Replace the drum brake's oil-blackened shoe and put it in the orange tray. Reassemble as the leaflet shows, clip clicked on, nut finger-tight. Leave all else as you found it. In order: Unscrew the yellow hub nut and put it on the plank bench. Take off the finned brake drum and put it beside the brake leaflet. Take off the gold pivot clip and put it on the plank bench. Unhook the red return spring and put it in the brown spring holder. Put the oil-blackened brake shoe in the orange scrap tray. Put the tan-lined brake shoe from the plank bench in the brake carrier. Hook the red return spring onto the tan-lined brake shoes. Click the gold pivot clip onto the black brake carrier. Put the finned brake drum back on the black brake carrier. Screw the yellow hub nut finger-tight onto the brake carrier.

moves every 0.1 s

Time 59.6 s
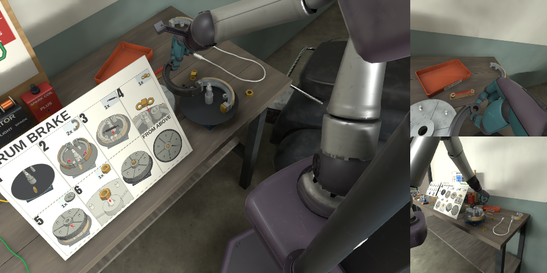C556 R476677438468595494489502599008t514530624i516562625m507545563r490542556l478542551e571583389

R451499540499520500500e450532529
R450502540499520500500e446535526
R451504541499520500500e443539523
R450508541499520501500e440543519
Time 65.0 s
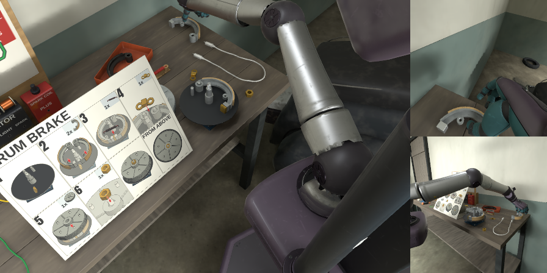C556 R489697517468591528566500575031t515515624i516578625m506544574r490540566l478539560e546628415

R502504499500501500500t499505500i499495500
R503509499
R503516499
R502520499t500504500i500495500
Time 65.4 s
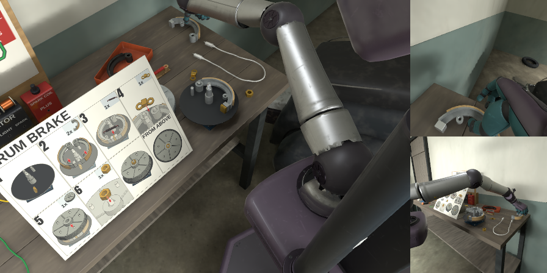C556 R489700517468591528566500575024t515520624i515574625m506544574r490540566l478539560e545629415

R502519499
R501514499t500503500i500495500
R501507499t500503500i500495500
Rt500503500
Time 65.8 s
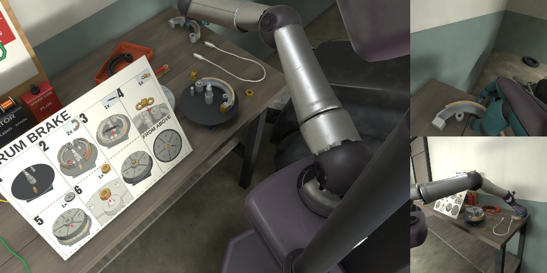C556 R489705517468591528566500575018t515523624i515568625m506544574r490540566l478539560e545631416

Rt500503500i500495500
Rt500503500i500495500
Rt500503500i500495500
Rt500503500i500495500
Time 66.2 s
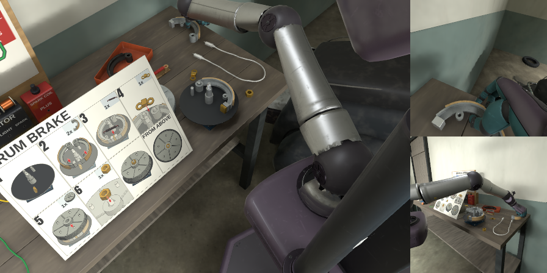C556 R489705517468591528566500575012t515526624i515563626m506544574r490540566l478539560e545632416

Rt500504500i500495500
Rt500504500i500499500
Rt500504500
Rt500503499i501495498
R501492499t501508497i502487496m500500498r500500498l501500498
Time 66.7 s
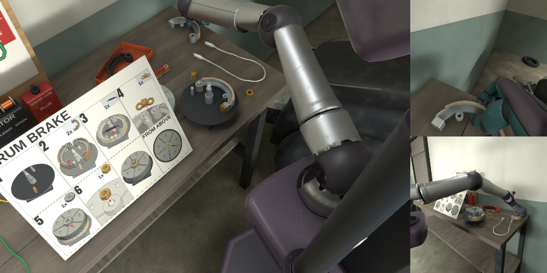C556 R489705517468591528566500575008t515529624i516561625m506544574r490540566l478539560e545632416

R501483499500498500500t501514496i503482494m500500497r500500497
R502469496500489500500t502516495i503483494m500500497l501501497e521479500
R503458491500477500500t502517495m500500497r500500497e538468500
R504451482500466501500t501517495m500500497r500500497l501500497e555460499
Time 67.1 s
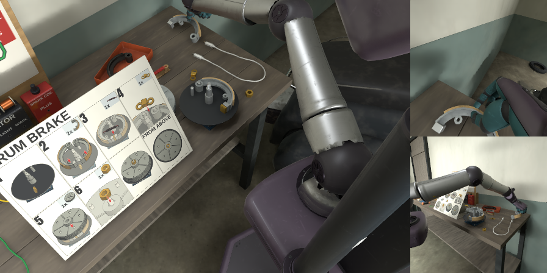C556 R489698515466591524559500581000t515534623i517553623m506544571r490540563l479540557e550626416

R504450473499460501500t501512496i501489496m500500497l500500498e563462496
R504454462499458501500t502513496m500500497r500500497l500500498e566469494
R503460455499457501500i502489496m500500497l500500498e566480494
R503466450499457501500t503515496i502488496m500500497r500501497l500501498e565493495
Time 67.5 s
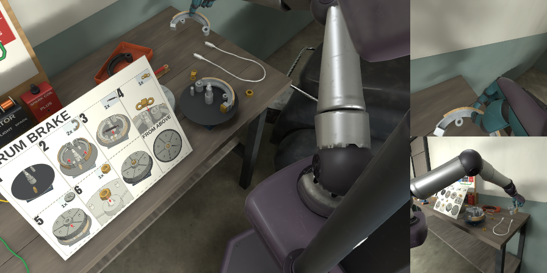C556 R490682502458591503511502599000t514533623i517552624m506544566r490540559l479540554e571614413

R503471447499457501500e562506497
R503476445499457500500t504516495i502488495m500500497r500501498l500501498e556518500
R502479443499457500500t504517494i503486494m500501498r500501498e549527502
R502483442499456501500t502511496m500501498l500501498
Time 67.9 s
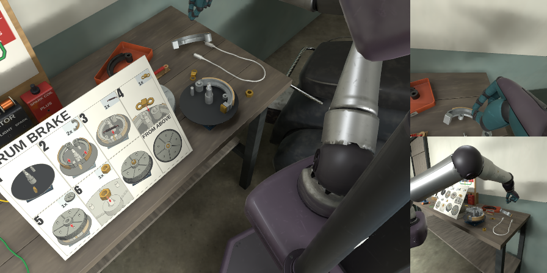C556 R490674484462591483464502593000t515539622i519548623m506545563r490541557l478541552e589617412

R502486441499456501500r499501499l500501499
R502490449499462501500t499499502i497503502m500499511r500499510l501498508
R501494467t500500502
R500498484t500501502i497502502r500499508
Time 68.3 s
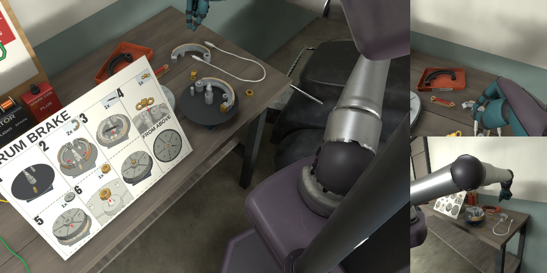C556 R491671469470591471433502574000t515538624i517551625m506543571r490540564l479539557e598625413

R500500495499496500500t500504500i499499500
R500500498i500499500
Rt501509497i502491497m500500499r500500499l500500499
Rt502515495i503485494m500500497r500500497l500500497
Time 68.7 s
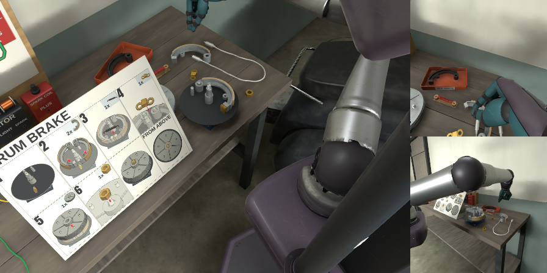C556 R491671468471591469430503572000t515540624i517551625m506544573r490540565l479539559e598626413

R501500499500502500500t502515495i503485494r500500498l500500498
R502502499501508500500t501503498i500498498m500500499
R504504499501516499500t500486500i496514501m500500502r500500502l500500502
R506507499502525499500t500476500i494526500m500500503
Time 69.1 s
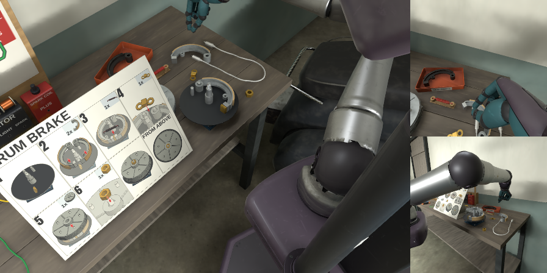C556 R491672468469591472438503579000t515535624i518556626m506544573r490540565l479539558e599623412

R507509499502533498500r500500502e493444476
R507512498502538498500i498514499l500500501e477432470
R507512498502541497500i499505500e459427466
R507512498501542497500e445433466
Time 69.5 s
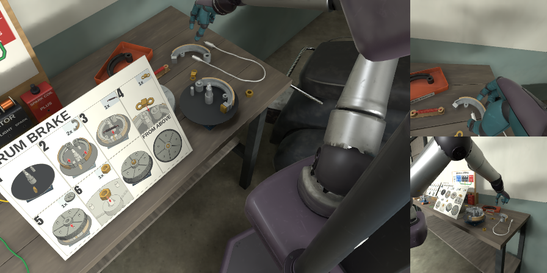C556 R493676468464592489476502597027t515518624i515576625m506544574r490540566l478539559e593603403

R508511499501543497500e440447469
R508511500501543497500e442465477
R508510500501543497500e447481486
R507511501501544497500e452494496
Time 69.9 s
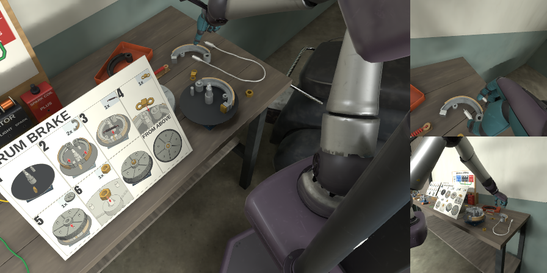C556 R496680469466594506524502597028t515517624i515576626m506544574r490540566l478539559e575589395

R506512500500544497500
R505513500500544497500
R505513500499543497500
R505514500498543497500e459524515
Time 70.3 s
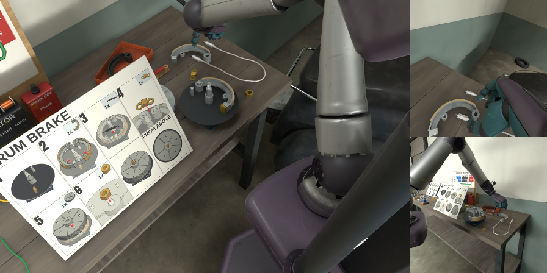C556 R498684470475594521567501574028t515517624i515576626m506544574r490540566l478539559e560590396

R505514499497543497500e461529517
R505515499496544497500e462534518
R505515499496543498500e462537517
R505515500496543498500e464540516
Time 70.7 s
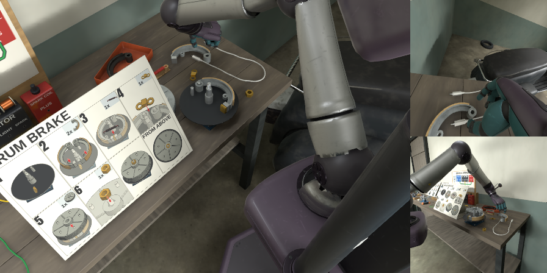C556 R500689471490596527594501533028t515517624i515576626m506544574r490540566l478539559e548600402

R505515500497543499500e466543516
R504514501497542499500e468546515
R504514501497541499500e471549514
R504513501497536500500e472545510
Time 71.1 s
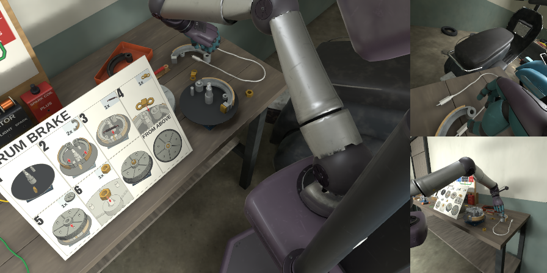C556 R502694471504597525599500485028t515517624i515576626m506544574r490540566l478539559e538614407

R503511501497531500500e473539503
R502508500498524501500e476530500
R501505500498517500500e481524497
hold
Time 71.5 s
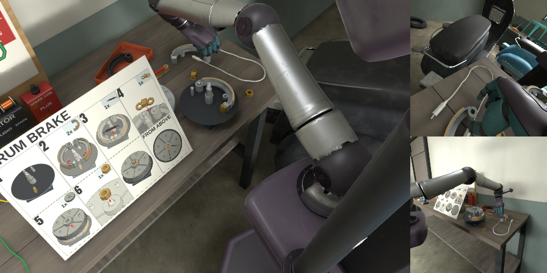C556 R502697471510597521591500459028t515517624i515576626m506544574r490540566l478539559e530625408

R501501500500504500500
hold
hold
hold
R502507499t500505500i500494499
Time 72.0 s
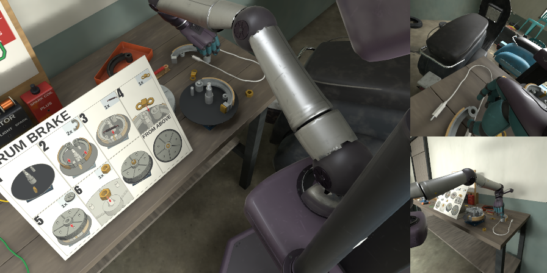C556 R502697472510597521590500457028t515517624i515576626m506544574r490540566l478539559e529626408

R503514499
R503518499t500505500i500495500
R502517499500500501500t500504500i500497500
R501511499t500503500i500497500
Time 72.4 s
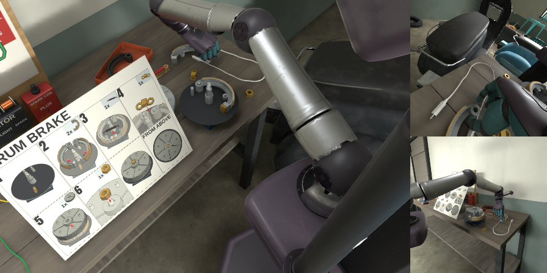C556 R503702471510597521590500457019t515523624i515571625m506544574r490540566l478539559e529628408

Rt500503500i500496500
Rt500503500i500496500
Rt500504500i500496500
Ri500496500
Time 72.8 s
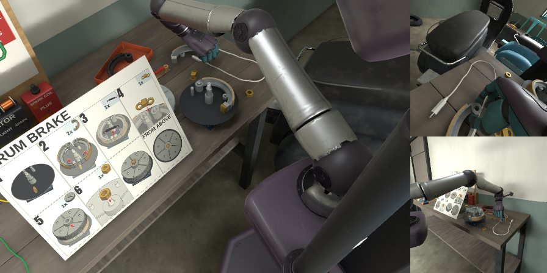C556 R503704471509597521590500457014t516526624i516566625m506544574r490540566l478539559e529629408

Rt500504500i500496500
Rt500499500i500496500
Rt500504499i500496499
Rt501515496i502486495m500500498r500500498l501500498
Rt502525491i504477490m500500497r500500497
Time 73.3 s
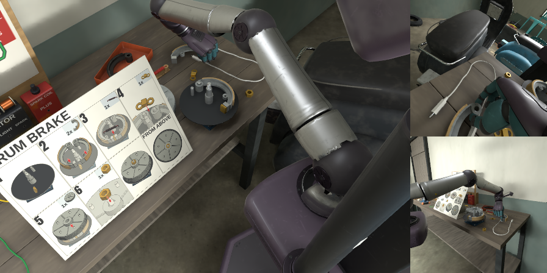C556 R503704471509597521590500457009t516529624i516562625m506544573r490540565l479539558e529629408

Rt502528489i504475489m500500497l501501497
R501497500m500500497r500500497
R501488499t502527490i501475489m500500497r500500497l501500498
R501479499500498500500t506524491i491475488m500500497r500500497l500500498
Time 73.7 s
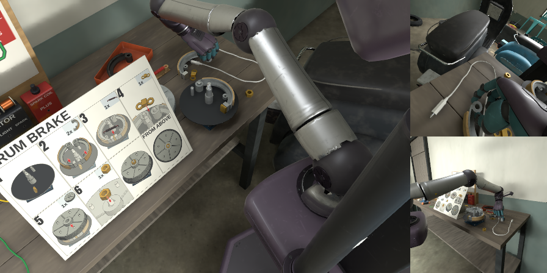C556 R503702471509597520590500457004t506534622i521562625m506544569r490540561l479540556e529628408

R502473498500492500500t514520493i494473487m500500497r500500497l500500498
R502473497500484500500t517525491i503475490m500500497l500500498
R502475494500478501500t511524491i502480492m500500497r500501497l500501498
R501476492500475501500t505526490i501479491m500500497l500501498
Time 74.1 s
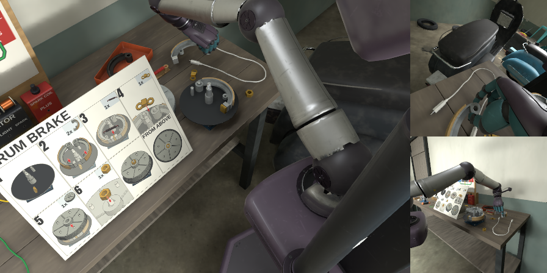C556 R502694470505597522597501474009t518529624i519561625m506544566r490540558l479540553e531618406

R500478489500474501500t503529489i499476489m500500497l500501498e519459488
R499480486500474501500i503476490m500501498r499501499
R498483484500474501500t501528489i503477490l500501499
R499484483500475501500r500501499
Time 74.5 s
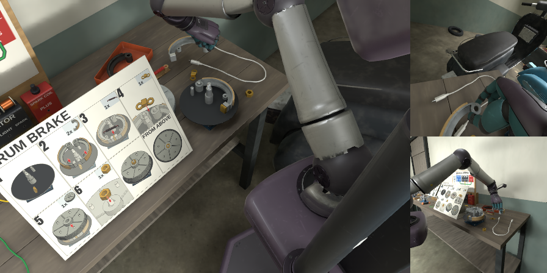C556 R502688466498597522600501503009t520529624i515561625m506545563r490541557l478541551e538605401

R498485481500475501500
R498486480500475501500
R498488480500475501500t500528489r499501499e520472483
R498489479500475501500e521474484
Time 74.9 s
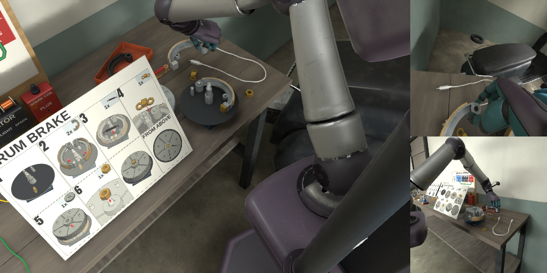C556 R500684460491597521595502532009t519529624i516561625m506545563r490542556l478542551e543594395

R498491479500474501500
R498492479500474501500
R497493478500474501500
R497493478499475501500
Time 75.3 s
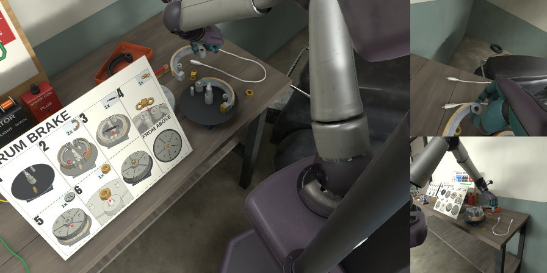C556 R498682453485597517581503558009t518529624i516562625m506545563r489543556l478542551e550586389

R497494478499475501500
R498494479499475501500
R497495478499475501500e520485485
R497496478500475501500e520487485
